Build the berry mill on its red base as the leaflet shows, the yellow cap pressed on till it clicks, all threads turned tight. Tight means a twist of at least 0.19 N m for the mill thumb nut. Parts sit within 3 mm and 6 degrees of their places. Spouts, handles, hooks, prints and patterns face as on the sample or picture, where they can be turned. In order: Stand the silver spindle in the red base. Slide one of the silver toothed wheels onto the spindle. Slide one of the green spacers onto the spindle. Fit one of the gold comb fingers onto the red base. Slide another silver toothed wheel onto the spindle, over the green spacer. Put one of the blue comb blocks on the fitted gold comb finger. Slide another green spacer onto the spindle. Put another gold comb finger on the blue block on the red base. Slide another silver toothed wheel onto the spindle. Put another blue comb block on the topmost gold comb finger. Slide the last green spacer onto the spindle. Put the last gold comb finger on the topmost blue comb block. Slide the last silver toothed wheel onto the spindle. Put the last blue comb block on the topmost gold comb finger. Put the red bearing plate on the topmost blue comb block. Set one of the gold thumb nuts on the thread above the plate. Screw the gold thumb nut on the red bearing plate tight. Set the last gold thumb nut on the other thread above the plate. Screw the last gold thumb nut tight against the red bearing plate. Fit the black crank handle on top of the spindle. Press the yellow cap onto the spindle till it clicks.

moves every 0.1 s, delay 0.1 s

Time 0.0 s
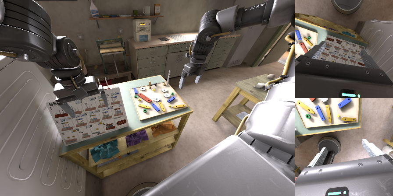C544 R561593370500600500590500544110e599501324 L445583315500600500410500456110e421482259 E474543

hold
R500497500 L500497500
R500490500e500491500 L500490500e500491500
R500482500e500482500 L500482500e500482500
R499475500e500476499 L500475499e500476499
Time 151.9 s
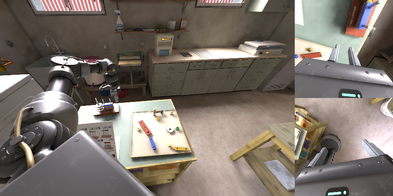C542 R653593242500600500582500442110e631501187 L441648404499600500483500599030e410557357 E535541

L553508481500501499500e522500509
L553507481500501499500
L552508481500502499500
L554510481
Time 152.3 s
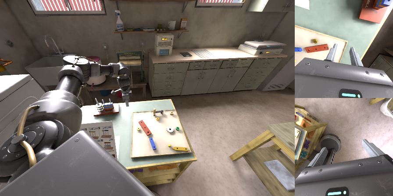C542 R653593242500600500582500442110e631501187 L463652396499600500485500599039e419558360 E535541

L554510481500501500500
L553510482500501500500
L553510482499502500500e543507507
L552510482e544506504
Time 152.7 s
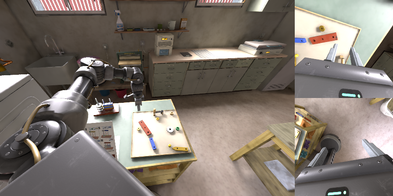C542 R653593242500600500582500442110e630501187 L486656388499600500487500599039e434561364 E535541

L553510481500502499500e545507503
L552510481
L551512482500501500500
L553511482500502500500
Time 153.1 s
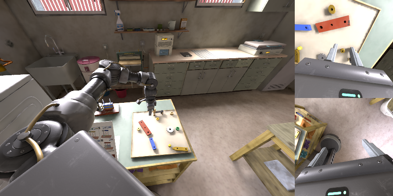C542 R653593242500600500582500442110e631501187 L508661380500600500489500599039e453565365 E535541

L553512482
L553512482
L552512482501501500500
L551513481501502500500e550510480
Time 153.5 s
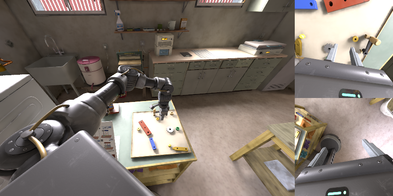C542 R653593242500600500582500442110e630501187 L530666373499600500491500600039e475570361 E535541

L551514482e553509476
L549515483500501499500
L544514485500501499500
L537512487
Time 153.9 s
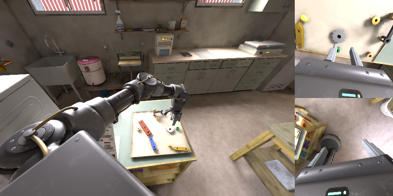C542 R653593242500600500582500442110e630501187 L551672365500600500493500600039e497575351 E535541

L525511491
L516510494
L507506498
hold
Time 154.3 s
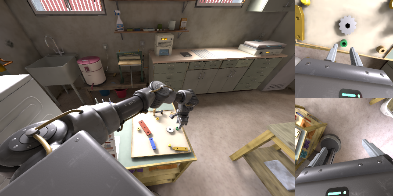C542 R653593242500600500582500442110e630501187 L561676362500600500493500600039e510580340 E535541

hold
hold
L499508501500501500500
L500516500
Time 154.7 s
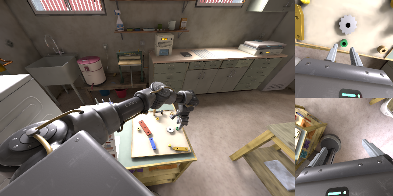C542 R653593242500600500582500442110e630501187 L561677362500600500493500600039e511580339 E535541

L500521499
L500521500
L500518500
L500513500
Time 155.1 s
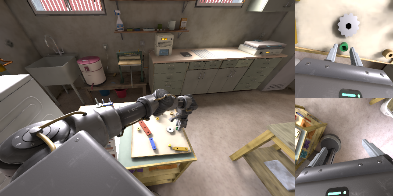C542 R653593242500600500582500442110e630501187 L561685362500600500494500600039e514586334 E535541

hold
L500502500
hold
L499500500500500500461
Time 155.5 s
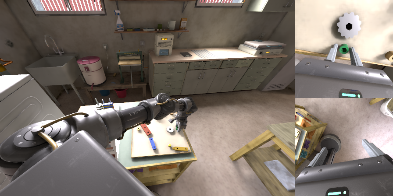C542 R653593242500600500582500442110e630501187 L561688362500600500494500600039e516590331 E535541

hold
hold
hold
hold
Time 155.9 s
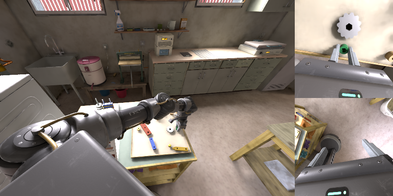C542 R653593242500600500582500442110e630501187 L561688362500600500494500600026e516590331 E535541

hold
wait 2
L500492500
L498483501
L487478504
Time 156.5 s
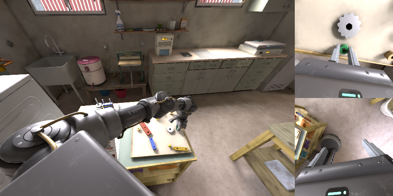C542 R653593242500600500582500442110e630501187 L561686362500600500494500600025e515589332 E535541

L474479507
L461479511499501500500
L452480514e448479539
L448482515499501500500
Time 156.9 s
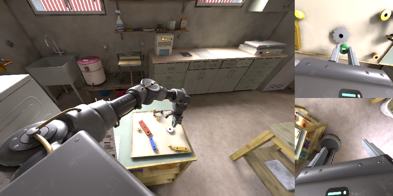C542 R653593242500600500582500442110e630501187 L552678365500600501495499600025e500581348 E535541

L447483515500501500500
L448484514500502500500
L447485514
L447485515
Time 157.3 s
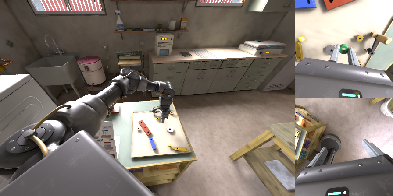C542 R653593242500600500582500442110e630501187 L530670371500600501497499600025e477573360 E535541

L446486515499501501500e449484509
L446487515e451484506
L448487515500502500500e451486503
L446487515e451489501
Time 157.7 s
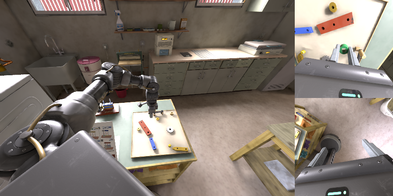C542 R653593242500600500582500442110e631501187 L505664378500600500498500600025e455568365 E535541

L446486516500501500500e452488498
L447488515499501501500
L447487515500502501500
L447488515
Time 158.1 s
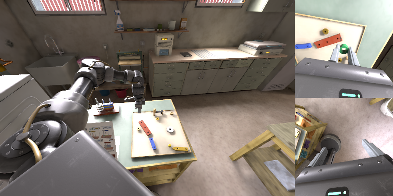C542 R653593242500600500582500442110e631501187 L483658385500600500500500600025e435563364 E535541

L446488516500501500500
L447489515500501500500
L446488515500502500500
L447489515e469491487
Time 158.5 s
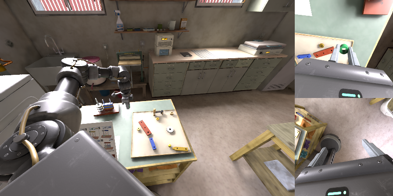C542 R653593242500600500582500442110e630501187 L463654391500600500502500600025e417560360 E535541

L447489515
L447489516500501501500
L446489516500502501500
L447490516
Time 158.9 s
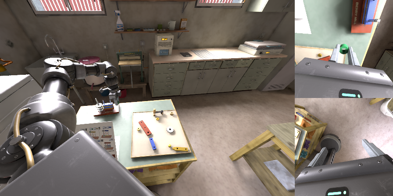C542 R653593242500600500582500442110e631502187 L437649398500600500505500600025e405558354 E535541

L446490515
L446491515500501500500
L446491515
L449493515501501501500
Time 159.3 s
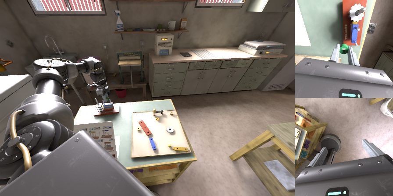C542 R653593242500600500582500442110e631502187 L417645404500600499506501600025e398557350 E535541

L450494515501501501500
L457497513
L468500510
L481506506500501501500
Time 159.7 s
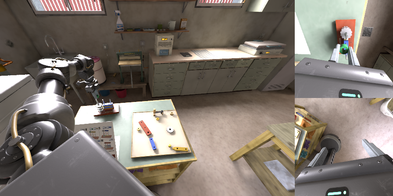C542 R653593242500600500582500442110e631502187 L395643410500600500507500600025e400558351 E535541

L491509503
L497507501
hold
hold
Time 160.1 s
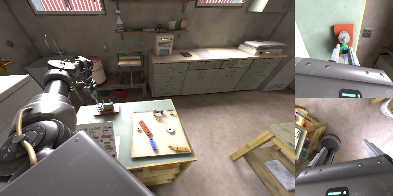C542 R653593242500600500582500442110e631501187 L391646412500600500508500600025e404560354 E535541

hold
L501507500e499500500
L501515499
L501521499
L500523500
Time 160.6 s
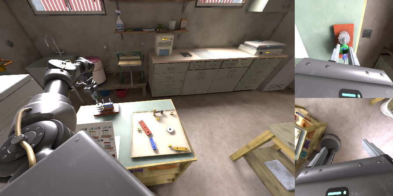C542 R653593242500600500582500442110e630501187 L391648412499600500508500600025e404560354 E535541

L500524501
L500523500
L500519500
L499514500
